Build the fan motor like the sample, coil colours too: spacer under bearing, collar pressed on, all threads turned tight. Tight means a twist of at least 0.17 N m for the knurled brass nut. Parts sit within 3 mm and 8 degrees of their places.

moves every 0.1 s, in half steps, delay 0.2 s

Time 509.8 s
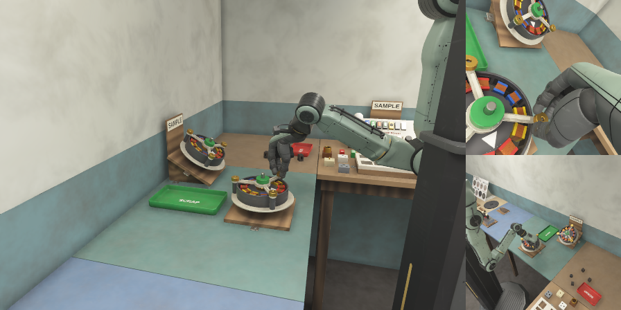C518 R542597506500600500467500594015t519537648i531568649m507574650r486552567e635571464

Rt501499500i500501500m500501500
Rt501496500i500506500m500505500r500499501
Rt500493500i500511500m501508499r500498506
Rt500496500i500510500m501506499
Rt500499500i500505500m501502500r500499507
Rm501499500r500499506
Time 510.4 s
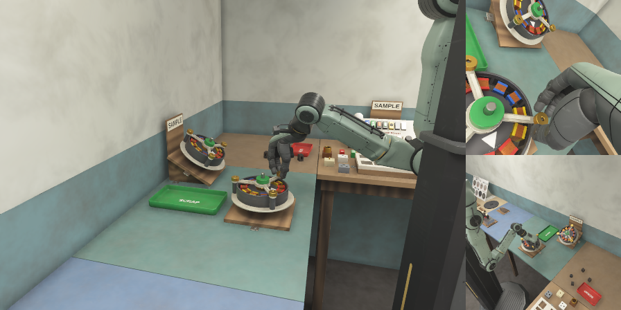C518 R542597506500600500467500594029t519531649i531578650m507581650r486550571e635571464

Rr500499506
Rm500499500
hold
R502498501500492500500
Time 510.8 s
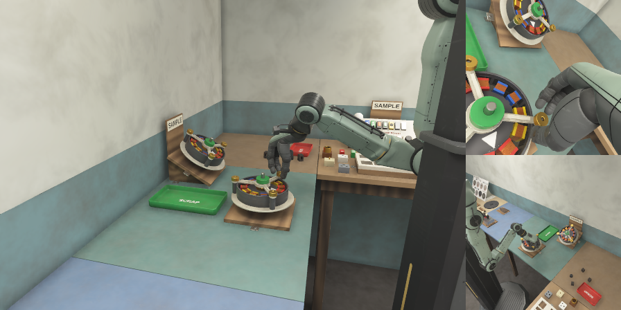C518 R542597506500600500467500594031t519531648i531581650m508581650r486549579e635571464

R506498502500478500500
R507498500500462500500
R504498501500448500500
R497500523500456500500
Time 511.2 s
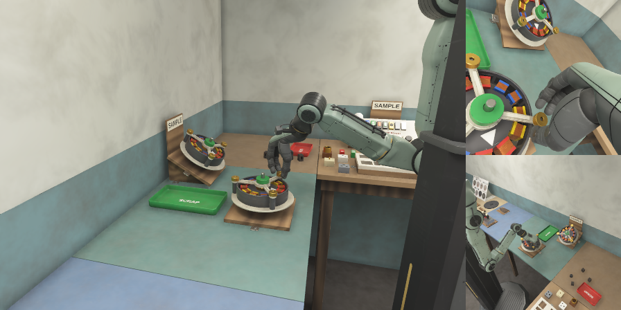C518 R542597506500600500456500590030t519531648i531581650m508581650r486549580e639570462

R491500558500480500500
R472500539
R447498484t501506499
R459498446t506509499
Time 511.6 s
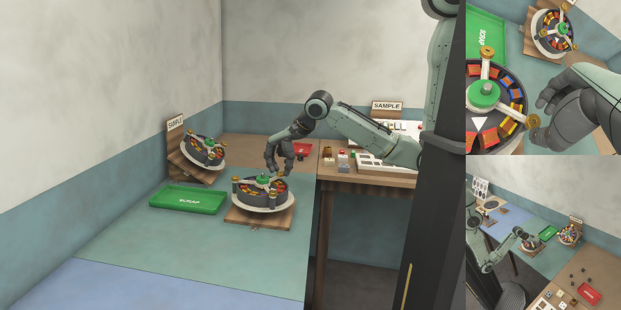C518 R542597513501600499435501576035t517526649i531581649m508581650r486549580e636571462

R494498435t518512500
R519500432t525513502
R535504438t514509500
R551500479t501500500
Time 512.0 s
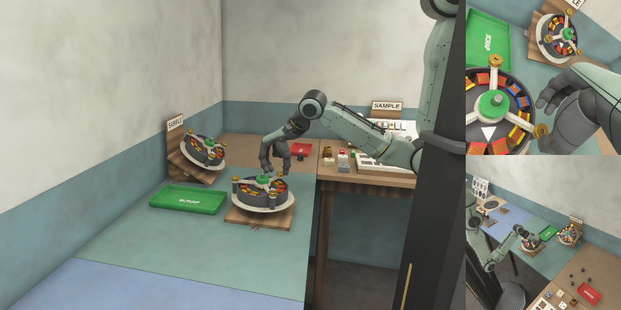C518 R538596503501600500435501576031t517531648i531581649m508581650r486549580e639570462

R570502534t497496501
R563504563m497489498
R529506570i499495499m493479495
R491508564i495490499m497481495
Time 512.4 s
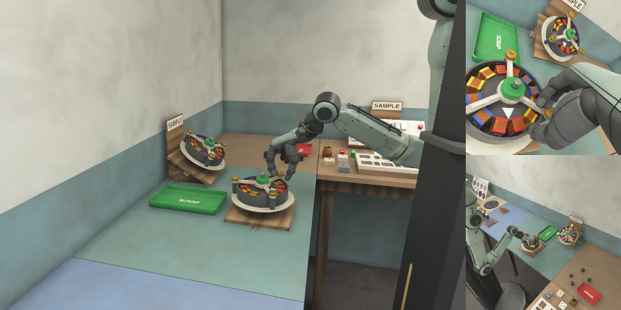C518 R546596501499600500433499574040t521533649i533586650m512598653r486549580e648569458

R461504554i497489499m499498499
R444500527i499498500m500503501
R434500477i500501500m501505501
R453498444i501503500m501503501
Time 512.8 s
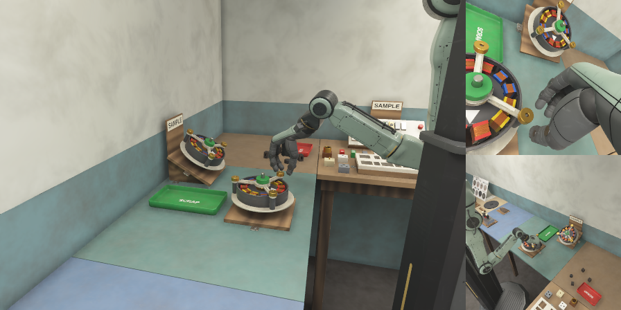C518 R543596514500600499435501576027t520531649i530578650m507577649r486549580e637571462

R491498433t518505501
R518498428t525504502
R529506432t527507501
R547502465t506502500
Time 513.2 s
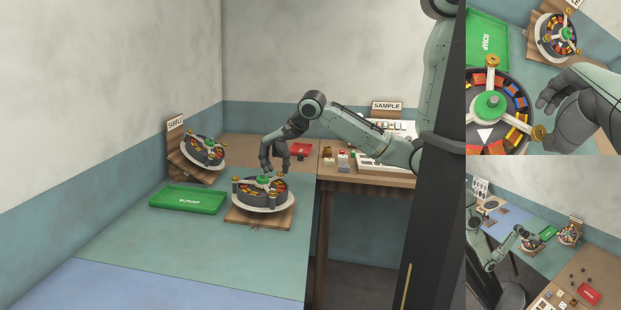C518 R538596504501600500435501576033t512529649i531581650m508581650r486549580e639570462

R567500524t499499500
R568504559498502499500t495498501i499497500m498491498
R538506572i499494499m492483496
R497506563t498499500i496491499m496479494
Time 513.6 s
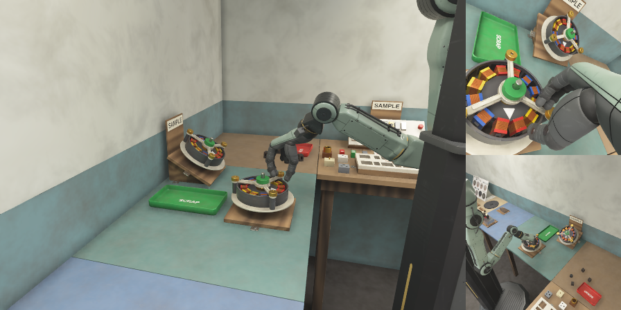C518 R545596500499600500433499575040t522533648i532584650m514599653r486549580e648569459

R468506558t499500500i495486498m499495499
R448500538i499497500m501502501
R437500487i500501500m501505502
R447498447i501503501
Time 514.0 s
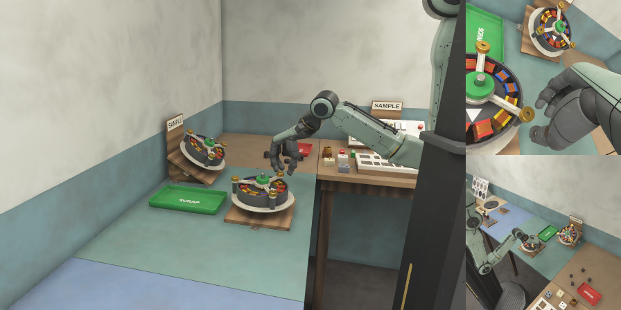C518 R543597514500600499435500576027t520531649i530578650m507577649r486549580e638571461

R484498432t514503501i501502500
R516500427t521499503i500501500
R530508428t525495504
R544510453t518495502
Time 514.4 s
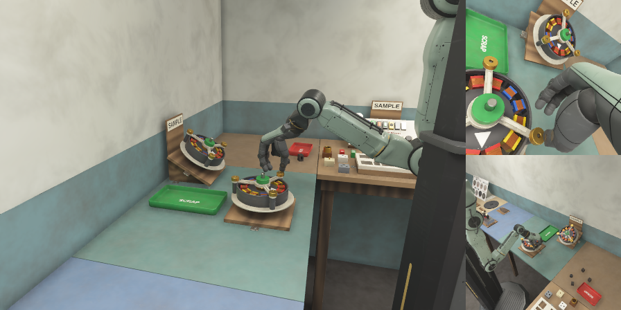C518 R538595506501600501435500576023t501538645i531580650m508581650r486549580e638570463

R561504509t504498501
R570504554t497499501m499491498
R540506563t495500500i500495499m495485496
R493504545500504497500t497500500m495477494
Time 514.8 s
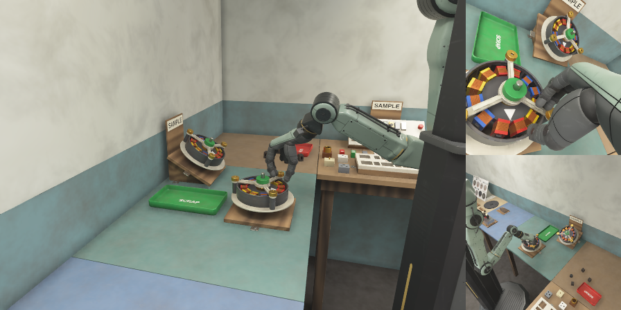C518 R544596499498600500433499574040t524531649i531584651m515597653r486549580e648569459

R474502518500492497500i495487498m498490497
R475502496501474498500i497492499m500501501
R484502491500460500500i500499500m501505502
R495498496500456500500i501503500
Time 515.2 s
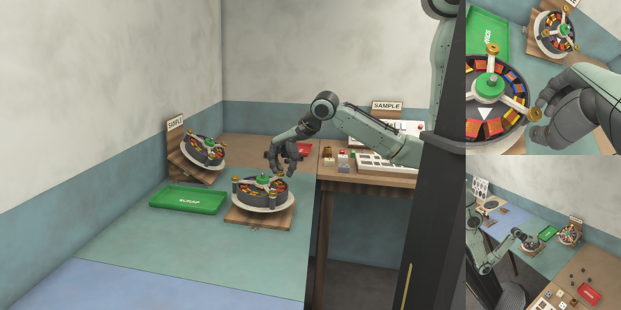C518 R544597507500600499430501571027t520531649i530579650m507576648r486549580e643570460

R502496501502472501500
R502498501500490503500
R500500500
hold
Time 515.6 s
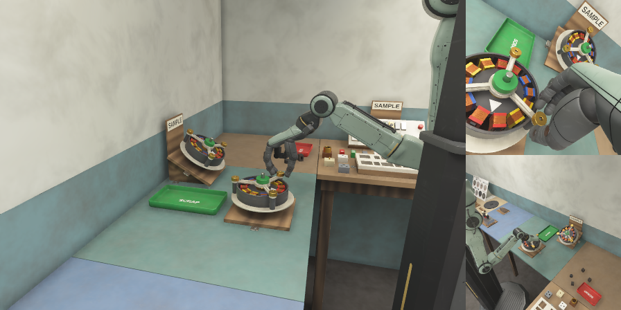C518 R542597506500600500414500551030t520532649i531580650m508581650r486549580e642570459

hold
hold
hold
R502502501
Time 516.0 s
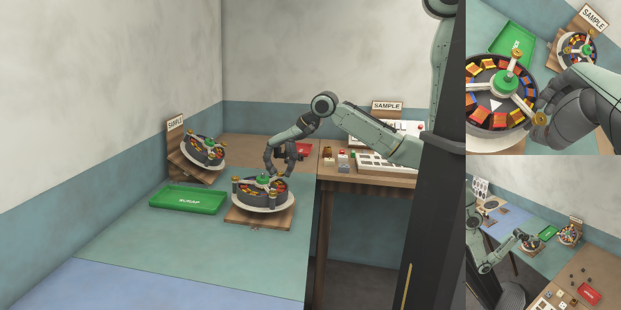C518 R542597506500600500414500551030t520532649i531581650m508581650r486549580e643570458

hold
hold
hold
Rt500505500i500498501m500496500
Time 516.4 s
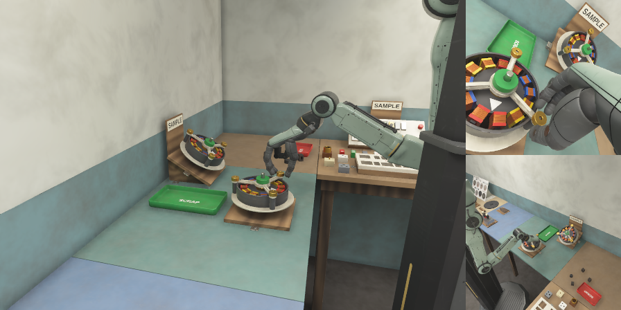C518 R542597506500600500414500551030t520532649i531581650m508581650r486549580e643570458

Rt500507500i500496501m500495500
Ri500495500m500495500
Rt500506500i500493500m500495500
Rt500500499i500493500m500495500
Ri500494500m500494500
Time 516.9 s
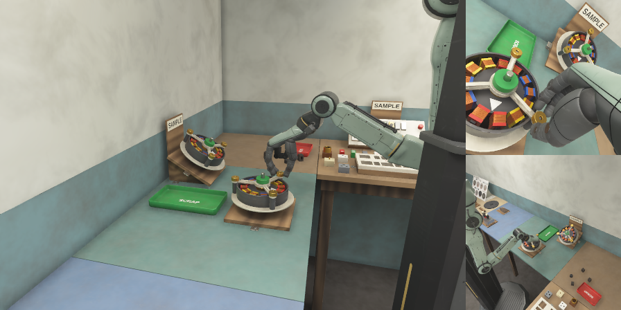C518 R542597506500600500414500551020t520536649i531576650m508575650r486549580e643570458

Rt500508498i499496499m500497499
R500500500t502521495i498492497m499494497r500500497
Rt503531490i498488495m499490494r500500496
Rt504533487i498485494m499487493
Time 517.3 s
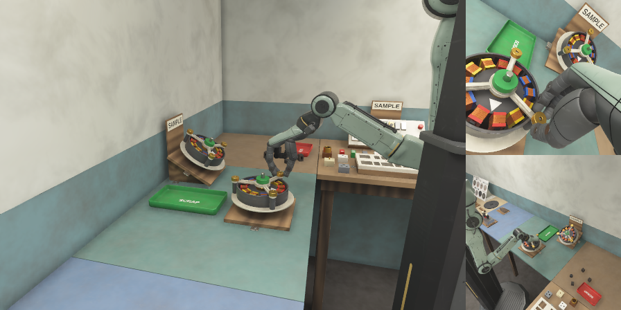C518 R542597506500600500414500551016t519537649i531572651m508572650r486549579e643570458

R499500502500514500500i497484494m499486493r500500497
R498498503500538500500r500500497
R498498503500554500500t505531488r500500497
R498498503501562498500r500501497
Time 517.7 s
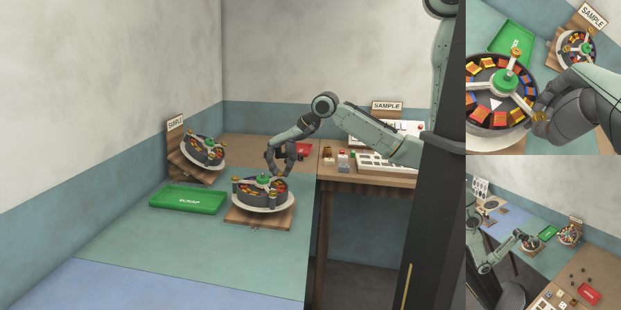C518 R543597506500600499418500558013t518540648i532571650m508572649r486549575e643570459

R499498504501566498500t510532488i497487495r500501497
R502500504500568500500
R500498503500550500500t515532488i497487495m499484493r500501497
Ri496485494m500488494
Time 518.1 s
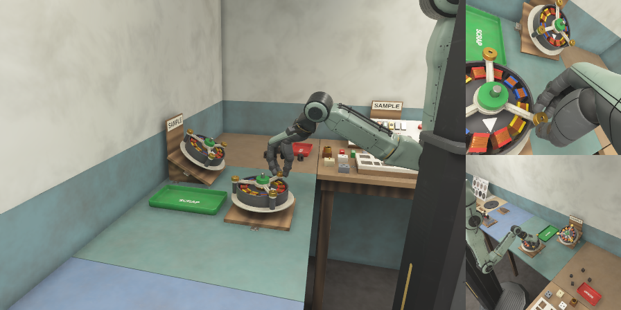C518 R542597506500600500447500585013t512540648i531570650m508573650r486549571e639570462

hold
R498498503500502500500t517531488r500501499
hold
hold
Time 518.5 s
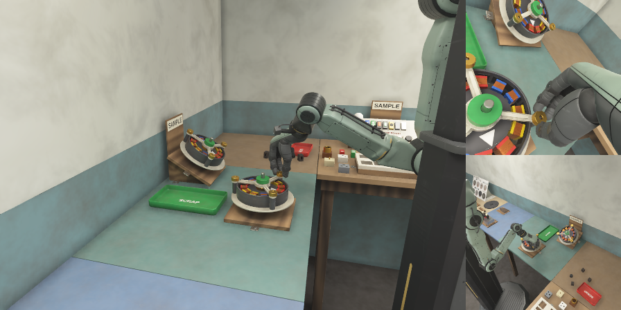C518 R543597506500600500466501594011t512541648i531571650m508570649r486550568e635571463

R500500500500500500500t518532488i497483494
hold
hold
R497500500t518531488i495482493
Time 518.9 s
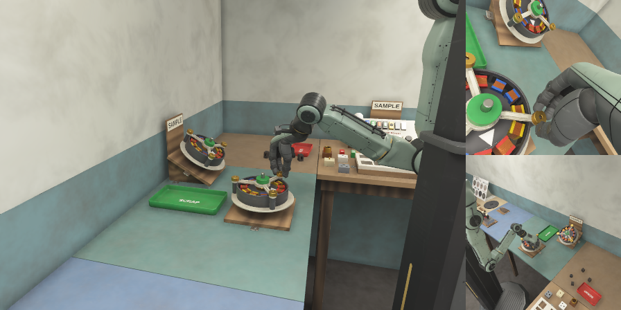C518 R543597506500600499466501594011t513541648i532572650m508570649r486551568e636571463

hold
R500500500500500500500t519531487
hold
hold
hold
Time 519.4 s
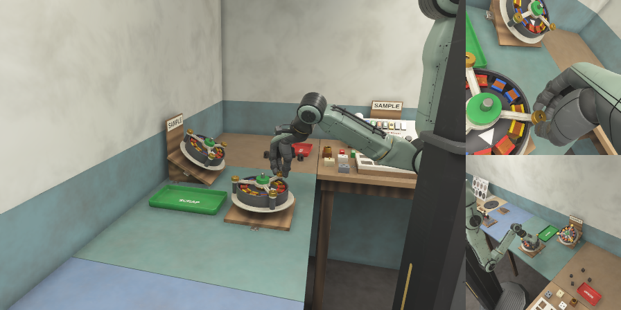C518 R543597506500600499465501594012t515541648i532572650m508570649r486551568e636571463

Rt513521493i497487495m499492496
Rt503505499i499497499m500498499
Rt500499500i500501500m500501500
hold
Rt501499500i499501500m500501500
Rm500501500
Rt501497500i500503500m500504500
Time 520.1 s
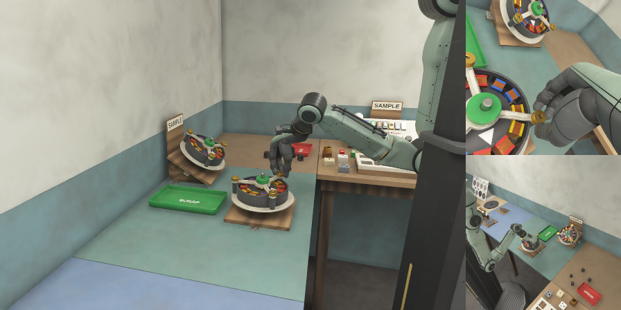C518 R543597506500600499466501594016t514538648i532575651m508572649r486551568e636571463

Rt503493500i499506499m500509500r500498504
Rt505491500i499509499m500511500r500497507
Rt504495500i499505499m500506500r500497508
Ri499501500m500502501r500499507
hold
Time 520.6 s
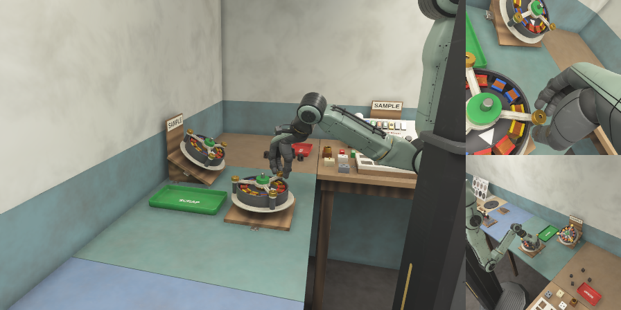C518 R543597506500600499466501594032t518531648i531582650m508582649r486549573e636571463

Rr500501503
hold
Rr500500501
R496496502500502500500
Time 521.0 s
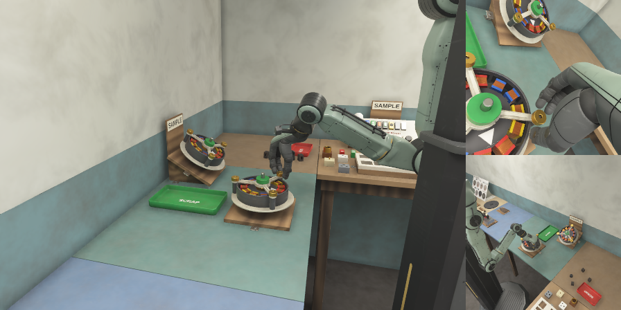C518 R543597506500600499466501594033t519530648i530582650m508582650r486549579e636571463

R494484501
R496460499
R498442496500496500500
R497438485500482500500
